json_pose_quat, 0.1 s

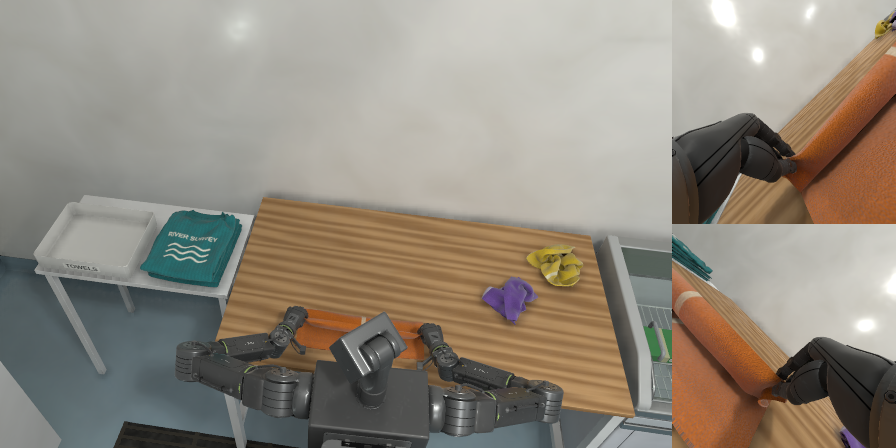R 501 -200 66, 54 17 -83, 79 25 56, 0, tips 12 33 105, 19 44 106, 2 40 105, -11 38 102, -24 40 92. L 524 198 60, 53 -16 -83, -79 25 -56, 0, tips 12 -32 105, 18 -43 106, 1 -42 106, -11 -38 102, -23 -40 92. Base. Camera -552 45 1651, 69 4 -72, 9 -100 3
{"right": {"position": [0.501, -0.200, 0.066], "rotation": [0.174, 0.565, 0.771, 0.236], "gripper": 0.000, "thumb": [0.012, 0.033, 0.105], "index": [0.019, 0.044, 0.106], "middle": [0.002, 0.040, 0.105], "ring": [-0.011, 0.038, 0.102], "little": [-0.024, 0.040, 0.092]}, "left": {"position": [0.524, 0.198, 0.060], "rotation": [0.174, -0.565, 0.772, -0.234], "gripper": 0.000, "thumb": [0.012, -0.032, 0.105], "index": [0.018, -0.043, 0.106], "middle": [0.001, -0.042, 0.106], "ring": [-0.011, -0.038, 0.102], "little": [-0.023, -0.040, 0.092]}, "base": [0.000, 0.000, 0.000]}

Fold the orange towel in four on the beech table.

{"right": {"position": [0.486, -0.200, 0.050], "rotation": [0.192, 0.560, 0.762, 0.264], "thumb": [0.017, 0.066, 0.086], "index": [0.015, 0.022, 0.095], "middle": [0.005, 0.032, 0.100]}, "left": {"position": [0.512, 0.199, 0.046], "rotation": [0.191, -0.560, 0.763, -0.260], "thumb": [0.017, -0.064, 0.087], "index": [0.015, -0.023, 0.095], "middle": [0.004, -0.032, 0.100], "ring": [-0.011, -0.039, 0.102]}}
